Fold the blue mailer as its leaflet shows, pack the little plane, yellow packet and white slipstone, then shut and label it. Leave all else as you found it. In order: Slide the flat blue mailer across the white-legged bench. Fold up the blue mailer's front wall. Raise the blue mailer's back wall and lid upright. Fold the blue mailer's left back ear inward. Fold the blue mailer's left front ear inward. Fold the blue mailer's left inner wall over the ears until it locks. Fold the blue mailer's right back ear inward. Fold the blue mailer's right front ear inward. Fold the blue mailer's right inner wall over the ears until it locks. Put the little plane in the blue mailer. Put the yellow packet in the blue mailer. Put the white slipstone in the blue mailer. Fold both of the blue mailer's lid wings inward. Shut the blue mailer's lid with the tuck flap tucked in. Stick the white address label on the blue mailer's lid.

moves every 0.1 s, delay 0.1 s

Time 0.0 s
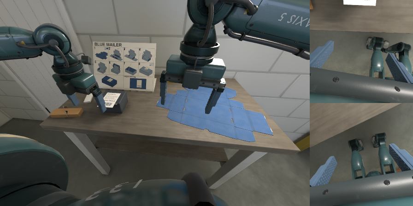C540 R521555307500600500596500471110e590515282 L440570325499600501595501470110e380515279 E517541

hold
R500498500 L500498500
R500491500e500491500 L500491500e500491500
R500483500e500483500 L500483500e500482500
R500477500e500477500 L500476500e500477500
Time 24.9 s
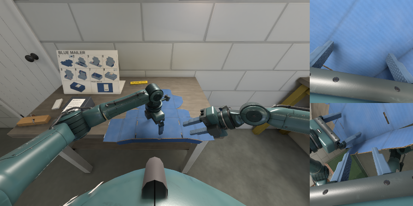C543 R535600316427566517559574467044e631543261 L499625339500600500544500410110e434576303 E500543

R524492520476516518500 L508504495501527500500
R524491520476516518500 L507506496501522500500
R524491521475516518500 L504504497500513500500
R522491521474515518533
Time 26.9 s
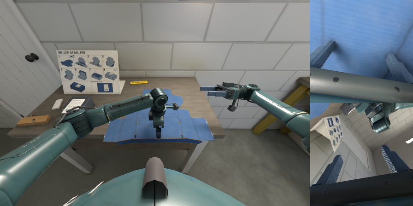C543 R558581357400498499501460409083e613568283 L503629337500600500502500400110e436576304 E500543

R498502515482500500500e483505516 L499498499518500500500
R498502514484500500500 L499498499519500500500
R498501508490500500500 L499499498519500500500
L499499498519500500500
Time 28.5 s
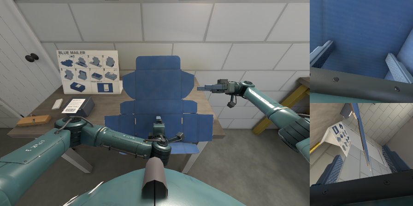C543 R557581364400499499501436423083e605570290 L504622332499559581501581441110e431581301 E500543

hold
R500501501
R500502502
hold
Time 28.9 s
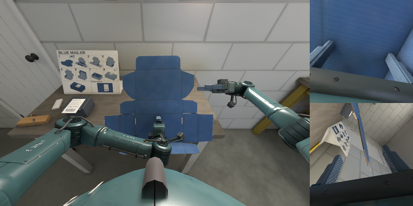C543 R557581364400499499501436423083e605570290 L504622332499559581501581441110e432581301 E500543

hold
hold
R485499502499500501489e496507500
R469497504e492513500
R461496504499499500500e488515501
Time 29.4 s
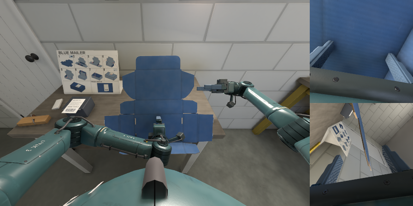C543 R555581364400498499501435424082e604571291 L504623332499559581501581441110e432581301 E500543

R463496504499499500465e485515503
R467498503e484515502
R469499502e487513501
R472500501
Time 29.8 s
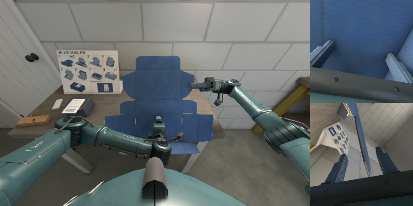C543 R539580365400498498503435424054e598577291 L504623332499559581501581441110e432581301 E500543

R474500501
R484501501
R494501501
hold
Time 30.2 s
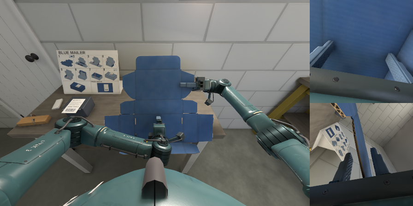C543 R529579365400498498502435424038e595580292 L504622332499559581501581441110e432581301 E500543

R500501500500500500462
hold
hold
R501500501
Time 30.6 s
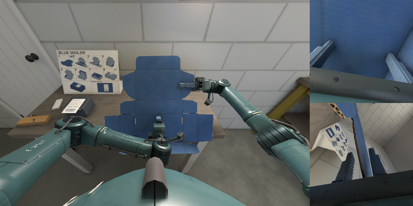C543 R529579365400498498502435424022e595580292 L504622332499559581501581441110e432581301 E500543

hold
hold
hold
hold
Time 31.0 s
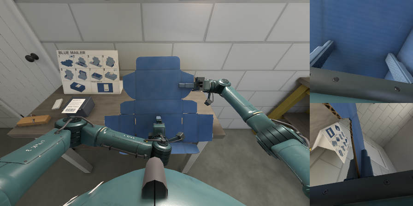C543 R529579365400498498502435424003e595580292 L504622332499559581501581441110e432581301 E500543

R500503503502500500500 L499505505494499500500
R500505506505500500500 L499507506487499500500
R499506506507500500500 L499508507483499500500
R499506505507500500500 L499509507482499500500
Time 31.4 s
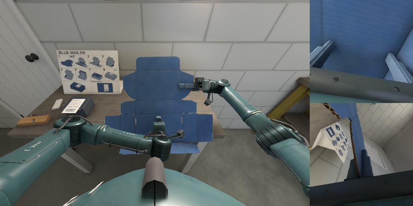C542 R529580366400498498502437422002e594580293 L504623333498566575501575434110e431580301 E500543

R500507503507500500500 L499509507482500500500
R500508502507500500500 L498510507481500499500e497494503
R499509500506500500500 L498511507481500500500
R499510499506500500500 L498511506481500500500
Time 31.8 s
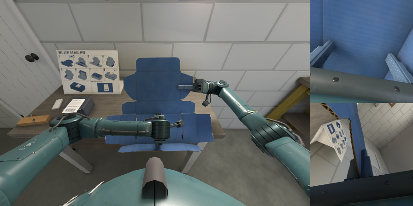C543 R529583368400498498502447415002e591580294 L504625334499584555502555416110e430578302 E500543

R499511498506500500500 L499512506481500500500
R499512497505500500500 L499513505481500500500
R499513495505500500500 L499513504481500500500
R499514494506499500500 L499514503481500500500
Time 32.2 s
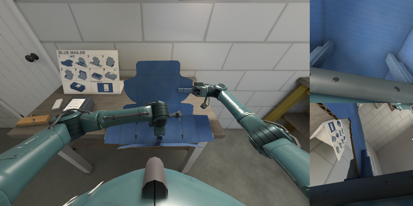C542 R529588367400498499502456410002e590582293 L504627336499595530503530405110e431576303 E500543

R499514493506499500500 L499514503481500499500
R499514492505500499500 L499514502483500499500
R498507490505500499500 L499512501489500500500
R498501489505499499500
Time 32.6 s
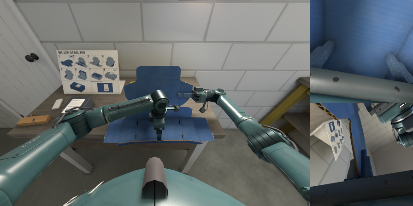C543 R529594364400497499502466406002e590585291 L504629336500600503503503400110e435576304 E500543

R498498489506499499500
R498499489506499499500
R498499489505499499500
R498500489504499498500
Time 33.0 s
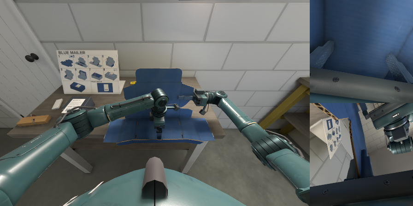C542 R529593360400497498502477403002e593588287 L504629336500600500503500400109e436576304 E500543

R498506492502499498500
R498512496
R498514498
hold
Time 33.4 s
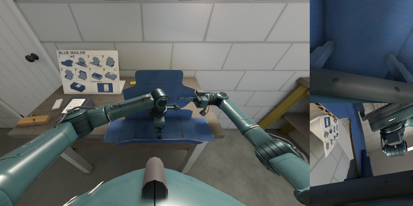C542 R529593358400497498503483402002e594589285 L504629336500600500503500400109e437576305 E500543

hold
R498517497499500497500
R498519495501500496500 L499506500499500499460
R498522493502500496500 L499491500499500500460
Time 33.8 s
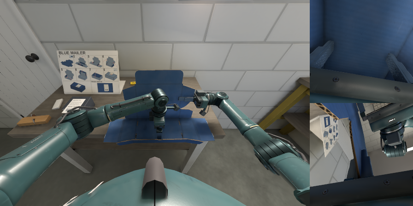C542 R529593358400497498503485401002e594589285 L504629336500600500503500400109e437576305 E500543

R498524493502500495500 L498471499499498500460
L492454494500489499460
R500517496 L482452488499479498460
R499508498 L468461488496473493460e460494494
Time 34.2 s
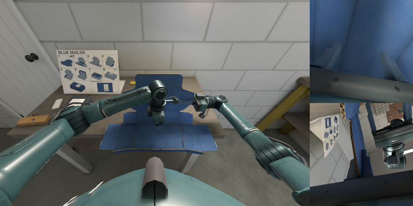C543 R529597356400497499502487401002e594591282 L501616334501600500513500401077e434573305 E500543

L456475492493472487460
L449488496492473482460
L446495499492474479460
L445497500491475478460
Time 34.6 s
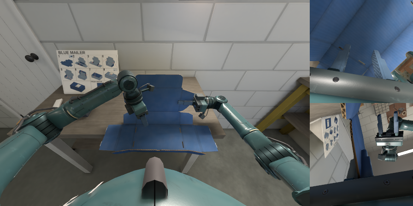C543 R529598356400497499502487401002e594591282 L480606330527596496553481417037e406575294 E500543

L446498500491475479463
L450500505490475480500
L456502511489476480500
L464506521486477480500
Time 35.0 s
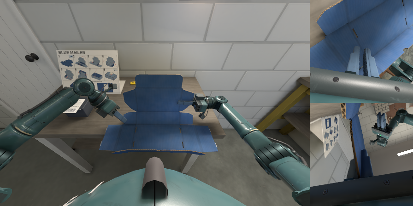C543 R529598356400497499502487401002e594591283 L461606332553585498568456441005e389577278 E500543

L472510530484479481500
L479513540482479481500
L485513546481480482500
L496513550482483486500
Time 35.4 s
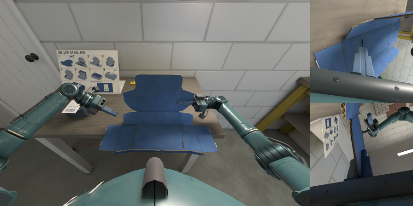C543 R529598356400497499502487401002e594591282 L450610345575566501564427477000e387580272 E500543

L508513550484487490500
L522520533490493495500
L529527514496496499500
L524525491502495499500
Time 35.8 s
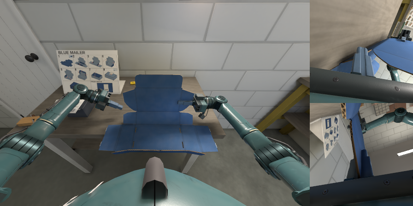C543 R529598356400497499502487401002e594591282 L454617361583555502555417501000e401582285 E500543

L516516475506491499500e479519461
L510508468509487502500e466513449
L511504467510484506500
L514501472509484509500
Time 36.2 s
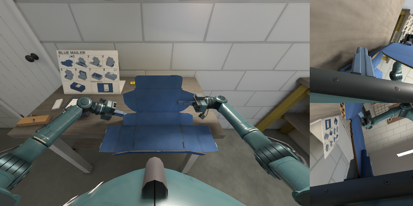C543 R529598355400498497503487401002e594591283 L460624352581556519557418502000e396589273 E500543

L521499478507485513500
L525500483505486516500
L530500488503487519500
L534499497501488523500
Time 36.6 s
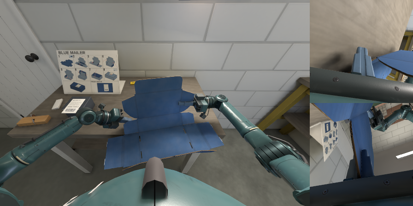C543 R530599355400500495505486401004e594590283 L468623343561568542571431508000e387587262 E500543

L531498508500490521500
L527497515500494514500
L528498519500499508500
L529498521
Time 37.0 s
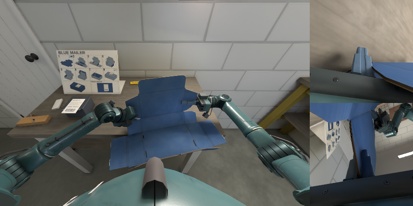C543 R534598357400501499501487401005e596590283 L475622347538579548583448519000e397591272 E500543

L529498516
R472505494501498499500
L521499495
L515499483e506499507
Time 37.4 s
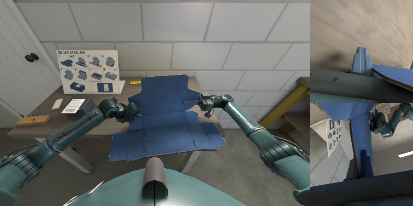C543 R536598357400500499501487401004e597589283 L477622352539578549582446519000e401592275 E500543

L507500477499504505500e497497501
L499500478498505504500
L489501484497507502500
L479501490497509500500
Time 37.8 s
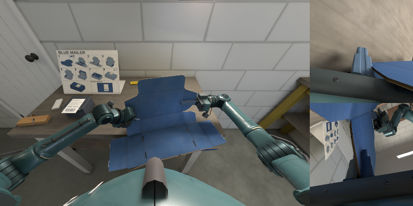C543 R532598356400500496504486401005e596589283 L474621344543577548582445516000e395590270 E500543

L479501495497507500500
L487501498
hold
hold
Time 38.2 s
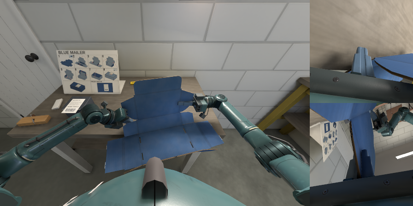C543 R529599355400501495505487401004e594590284 L468622342548577543581443511000e388586266 E500543

L484501486496505502500
L470500470493511502500
L463500460490513503500
L467500456489513504500
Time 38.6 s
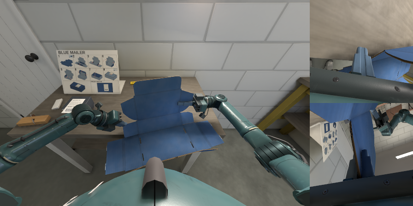C543 R529599355400501495505486401005e594590284 L460621334550581532584446507000e383581263 E500543

L476501452489511506500
L485502449489509506500
L496503447488508506500
L506504452489507506500
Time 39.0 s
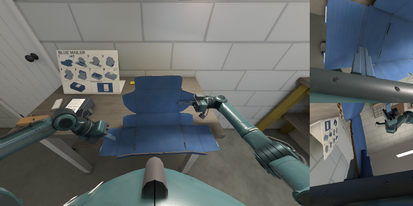C543 R529598355400499497503487401002e594591283 L451622313546588512588453503000e374570254 E500543

L522505469492504504500
L532505491496501502500
L524504515
L509503532
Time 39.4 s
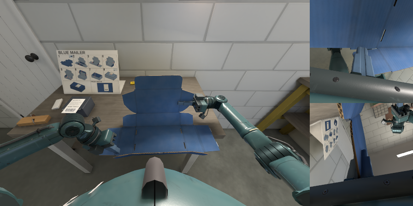C543 R529598355400499497503487401002e594591283 L461624303543590501590457503000e376574256 E500543

L501503541
L504503541
L514502537499501502500
L524501530497501506500
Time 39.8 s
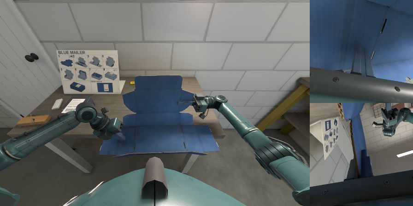C543 R529598355400499497503487401002e594591283 L463625319542591500591458503000e384580266 E500543

L532502520493503513500
L534503510490504518500
L531502499490503516500
L525501489493502510500
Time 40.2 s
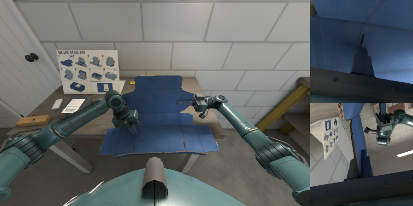C543 R529598355400499497503487401002e594591283 L476626326524596488597476502000e402584285 E500543

L518501482496501504500
L514500481499500501500
L507500487
L502500496
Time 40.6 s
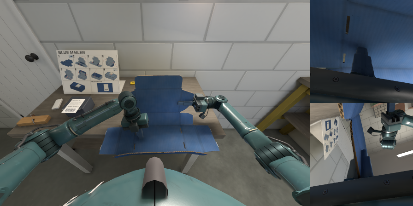C543 R529598355400499497503487401002e594591283 L483626320518597483598483502000e411585290 E500543

L494500509e497494502
L488500518
R500503501 L482499519502499497500
R500503502 L477499514505498493540
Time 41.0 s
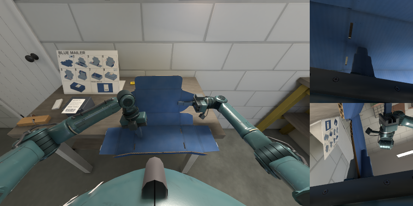C543 R529599355400499497503487401002e594591283 L480626324518597483598482503000e410584291 E500543

L471498507507497489540
L466497502507494486540
L465497497502485485540
L465497493496477486540
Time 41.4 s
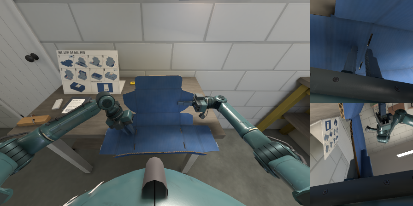C543 R529599356400499497503487401002e594591283 L466625326538592495592463511026e392583276 E500543

L466497491492473486536
L467497491491472486500
L467497491490471486500
L467497490490472486500
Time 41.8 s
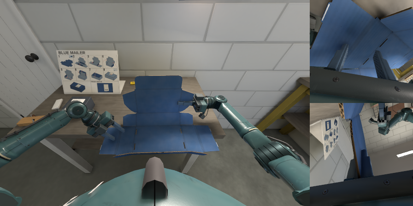C543 R529599356400499497503487401002e594591283 L453624322554584503574451546058e381579262 E500543

L467497490490472486500e474467461
L467497491490472486500
L468497491490472486500
L469497491491473486500
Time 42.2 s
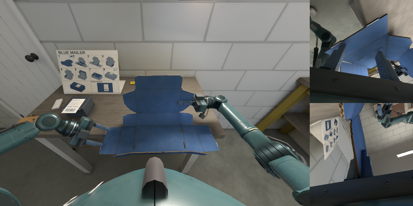C543 R529599356400499497503487401002e594591283 L439622318567573517537448577062e371566245 E500543

L471497492491475487500
L474497493492477488500
L478498495494482491500
L488500498497490496500
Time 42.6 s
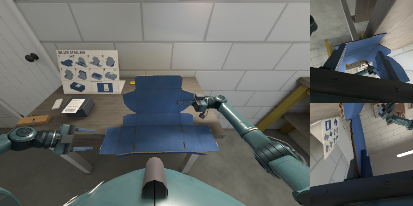C543 R529599356400499497503487401002e594591283 L427621314570563534498454589062e366545238 E500543

hold
hold
hold
L508498501505514503526
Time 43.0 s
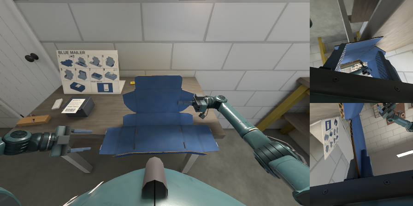C543 R529599356400499497503487401002e594591283 L425621314569562537493455589062e366540239 E500543

L515497502511527506500
L516498503513531508500e504543502
L516498503514531509500e507540510
L517498503514531509500
